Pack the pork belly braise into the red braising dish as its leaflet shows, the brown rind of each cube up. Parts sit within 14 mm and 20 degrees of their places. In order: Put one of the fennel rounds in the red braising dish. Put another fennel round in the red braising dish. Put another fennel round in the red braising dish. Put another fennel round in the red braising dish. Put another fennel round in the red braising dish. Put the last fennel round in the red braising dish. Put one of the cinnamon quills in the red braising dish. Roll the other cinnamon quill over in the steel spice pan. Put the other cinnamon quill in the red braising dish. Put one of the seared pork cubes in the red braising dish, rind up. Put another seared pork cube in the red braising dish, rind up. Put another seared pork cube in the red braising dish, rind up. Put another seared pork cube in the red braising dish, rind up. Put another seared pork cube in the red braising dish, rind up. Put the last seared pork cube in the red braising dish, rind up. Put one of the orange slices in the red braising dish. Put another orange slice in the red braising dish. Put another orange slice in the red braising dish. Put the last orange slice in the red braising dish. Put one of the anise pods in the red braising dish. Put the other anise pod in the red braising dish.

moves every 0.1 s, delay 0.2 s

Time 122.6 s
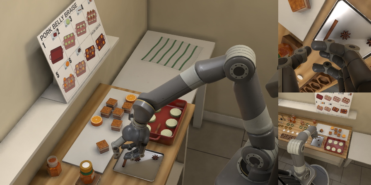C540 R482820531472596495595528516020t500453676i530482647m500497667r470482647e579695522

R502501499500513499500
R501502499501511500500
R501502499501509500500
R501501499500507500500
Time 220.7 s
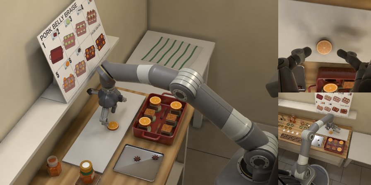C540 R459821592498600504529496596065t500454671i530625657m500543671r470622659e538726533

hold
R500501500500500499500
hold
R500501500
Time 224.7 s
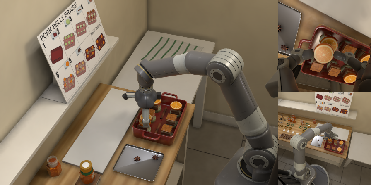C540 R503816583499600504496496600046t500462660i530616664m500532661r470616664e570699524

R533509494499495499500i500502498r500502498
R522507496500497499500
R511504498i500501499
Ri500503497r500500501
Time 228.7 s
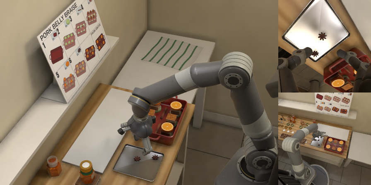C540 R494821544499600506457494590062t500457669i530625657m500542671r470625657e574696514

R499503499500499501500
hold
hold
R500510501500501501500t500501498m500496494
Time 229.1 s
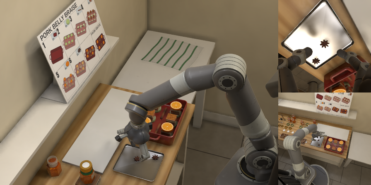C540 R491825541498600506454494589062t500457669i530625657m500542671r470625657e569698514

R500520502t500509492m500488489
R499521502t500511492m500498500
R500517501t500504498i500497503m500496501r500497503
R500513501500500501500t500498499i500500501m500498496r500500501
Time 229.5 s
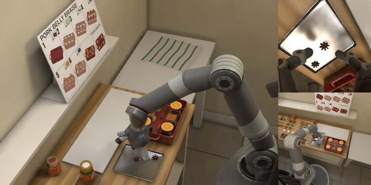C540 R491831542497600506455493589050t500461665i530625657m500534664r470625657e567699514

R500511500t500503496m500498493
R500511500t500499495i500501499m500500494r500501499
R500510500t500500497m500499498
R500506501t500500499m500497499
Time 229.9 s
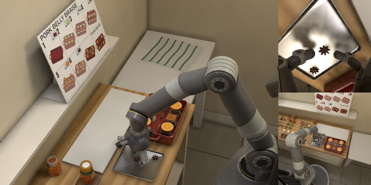C540 R491837542497600506455493589044t500466660i530624658m500533661r470624657e563701515

Rt500501500
Rt500502501
Rt500503500
Rt500506500m500496500
Rm500495500
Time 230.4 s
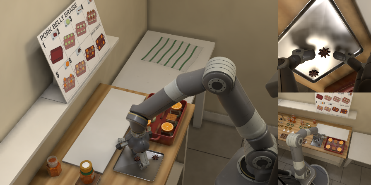C540 R491839542496600506455493589041t500466658i530622659m500531660r470624657e562702515

Rt500505500m500495500
Rm500495500
Rt500503500m500495500
Rt500503500m500495500
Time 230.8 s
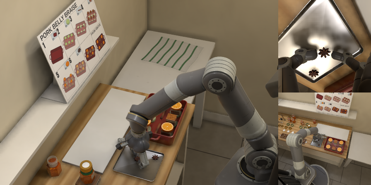C540 R491839542496600506455493589031t500471658i530622659m500526660r470624657e562702515

Rt500503500m500495500
Rt500499500m500499500
Rt500501498i500501499m500497498r500497503
Ri500496503m500496497r500493506
Rt500504499i500493505m500495498r500493506
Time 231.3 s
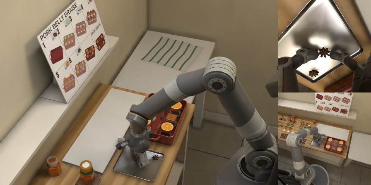C540 R491839542496600506455493589025t500473658i530622659m500522661r470624657e562702515

Rt500503499i500493505r500492506
Ri500495504r500492506
Rt500503499m500496499r500492506
Ri500499500r500492505
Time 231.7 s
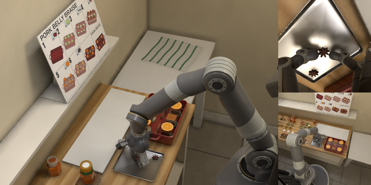C540 R491839542496600506455493589023t500474657i530614666m500520659r470617663e562702515

R500500499r500492505
R500495499
R500489499m500495498r500493504
R500478500
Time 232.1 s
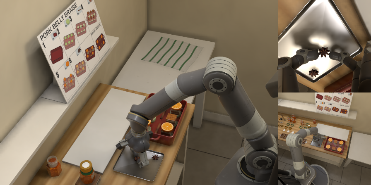C540 R491839542496600507456492589023t500474657i530609670m500520660r470607670e562702515

R500468501t500503499m500495498
R501458505i500505496r500498501
R503454511500499500500
R507467528500497500500
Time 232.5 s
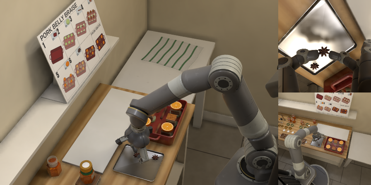C540 R491830542496600506455493589021t500475657i530605672m500520660r470601673e567699514

R510484545500496499500
R512495554500496499500
R513499555501496500500
R513500554501495500500
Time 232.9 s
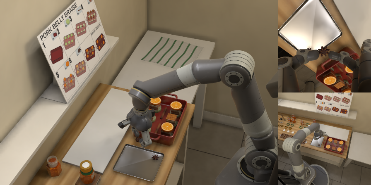C540 R494815554496600506452492587021t500475658i530605672m500519660r470601674e575696516

R512500554501495500500
R513501554501496500500
R513501554501496501500e492508518
R512505550501496501500
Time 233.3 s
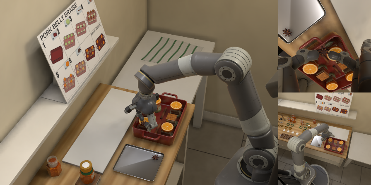C540 R499815578495600506446492584021t500475658i530605672m500519660r470600674e573698524

R510508544501497500500
R508508534501498500500
R505507523
R502504511
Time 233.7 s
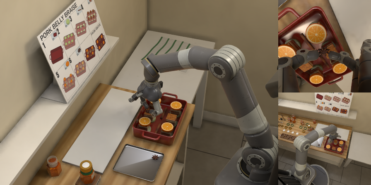C540 R505817600495600507441492580021t500475658i530605672m500519660r470600674e570702533

hold
hold
R501500499500499500500
hold
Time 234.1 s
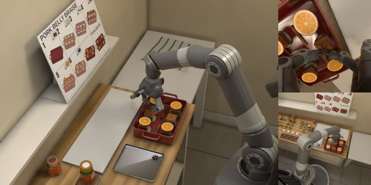C540 R506819606494600507440491580021t500475658i530605672m500519660r470600674e568703536

R500500500
R499501500
R499506500
R499511500
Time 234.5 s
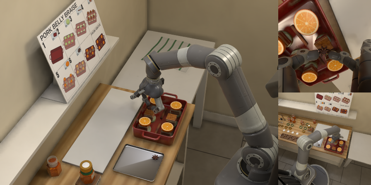C540 R506819606494600507440491579021t500475658i530605672m500519660r470600674e568703536

R499512500
R499510500
R500506500
hold
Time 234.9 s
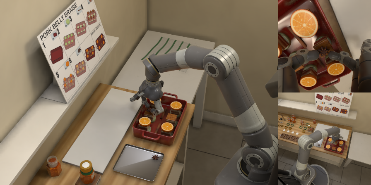C540 R506823606494600507439491579021t500475658i530605672m500519660r470600674e567705537

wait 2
Rt500502499i500503498m500497499
Rt500501500i500501500m500499500
Rt500498500m500502500
Rt500497500m500503500
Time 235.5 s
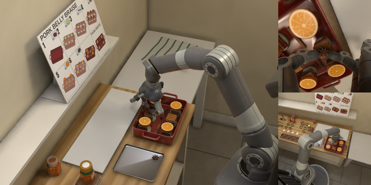C540 R506824606494600507439491579021t500475658i530604672m500519660r470600674e566705538

Rt500495500m500505500
Rt500494500i500510493m500509500r500512493
Ri500513491r500516490
Rr500517488
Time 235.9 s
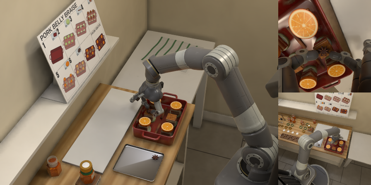C540 R506824606494600507439491579026t500472658i530605672m500522660r470600674e566705538

Ri500510492r500513490
Ri500507494r500509493
Rr500506495
Ri500505496r500503497
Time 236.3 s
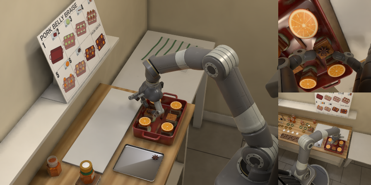C540 R506824606494600507439491579037t500468657i530618663m500529660r470618662e566705538

Ri500505496
hold
hold
Rr500501500
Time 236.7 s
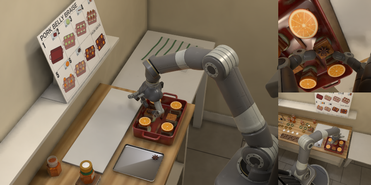C540 R506824606494600507439491579038t500468658i530623659m500529660r470624657e566705538

Ri500502498
hold
hold
R500489500i500503497
R500477497500502500500
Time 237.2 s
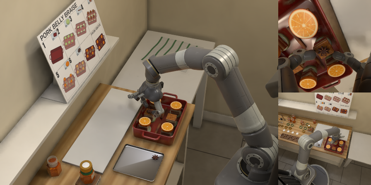C540 R506824606494600507439491579038t500468658i530623659m500529660r470625656e566705538

R501472487500510500500
R502474475499518500500
R502483468499524499500
R502494465500526499500
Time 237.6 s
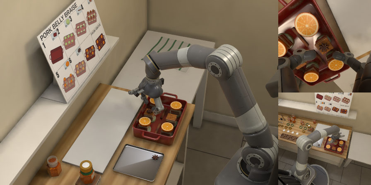C540 R506816604494600507445491583038t500468658i530622659m500530660r470625657e569702534

R502500466500527499500
R502500468499527499500
R502500469499527500500
R502500470499527500500
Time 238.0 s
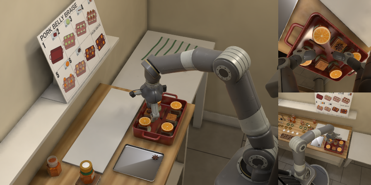C540 R507812589498600509481491598038t500468658i530622659m500530660r470625657e573698524

R502500471499527499500
R502500472499527499500
R502500471499527500500
R502500470500527500500
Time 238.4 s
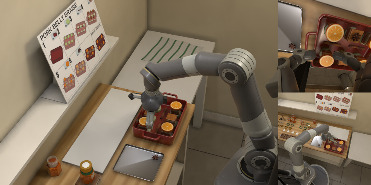C540 R508812576501600508522492597038t500468658i530622659m500530660r470625657e576696518

R502501471500527500500
R502503471499527500500
R502507470499527500500
R502512471499526500500
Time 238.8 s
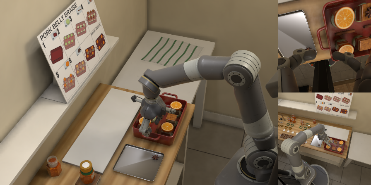C540 R509812563504600506560493579038t500468658i530622659m500530660r470625657e579694513

R502519473499525500500
R502524476500523500500
R502522482500518500500
R501517487499512500500
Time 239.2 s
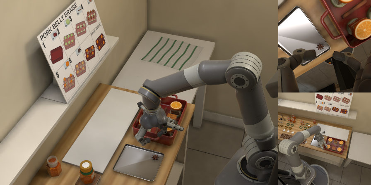C540 R510818550506600503587494549038t500468658i530622659m500530660r470625657e579694510

R501509493499506500500
R500503498500502500500
hold
hold
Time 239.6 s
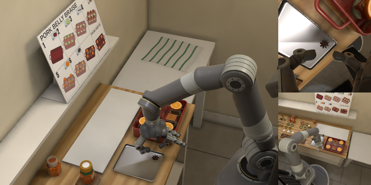C540 R510825544507600502595493531038t500468658i530622659m500530660r470625657e575695508

R502510500t500501500i500502498
R503520500500499500500t500503500i500501499m500496499r500499501
R503521500t500501500i500502498m500499500r500499500
R502516501t500503500i500502498m500496499r500499501
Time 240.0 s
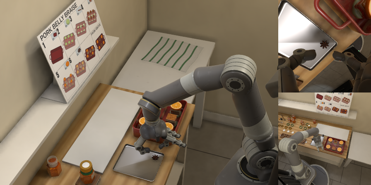C540 R510827544507600502595493530038t500468658i530622659m500530660r470625657e574696508

R502512501t500501500i500505496m500500501r500501499
R501511500r500504496
R500511500i500503497r500503497
R500510500m500501500
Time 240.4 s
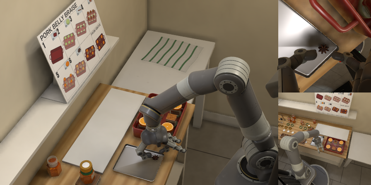C540 R511835544507600502595493531033t500470658i530621660m500527659r470622659e570698509

R500506500r500504497
hold
Rt500499500r500502498
hold
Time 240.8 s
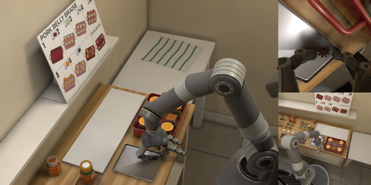C540 R511839544507600502595493531034t500470658i530625657m500528660r470623659e567699509

Rt500504500m500496500
Rt500505500m500495500
Rm500495500
Rt500503500m500495500
Rt500503500m500495500
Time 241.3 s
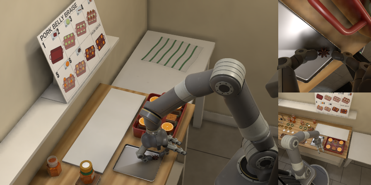C540 R511839544507600502595493531030t500472658i530625657m500525660r470625657e567699509

Rm500495500
Rt500499499i500499501m500498498r500499501
Rt500501498i500493506m500496497r500493506
hold
Rt500503499i500492506m500496499r500493506
